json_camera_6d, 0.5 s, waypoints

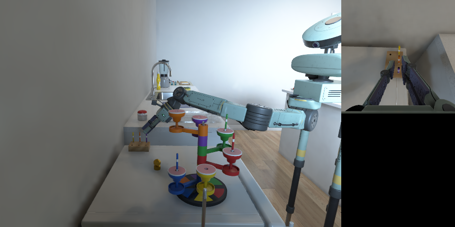R -120 81 1064, -71 68 17, -2 -25 97, 17. Base. Camera 1292, 0 -97 -25
{"arm": {"position": [-0.120, 0.081, 1.064], "rotation": [-0.702, -0.687, -0.188, -0.015, -0.250, 0.968], "gripper": 0.017}, "base": [0.000, 0.000, 0.000]}

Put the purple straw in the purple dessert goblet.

{"arm": {"position": [-0.120, 0.111, 1.072], "rotation": [-0.705, -0.686, -0.183, -0.015, -0.244, 0.970], "gripper": 0.017}, "base": [0.000, 0.000, 0.000]}
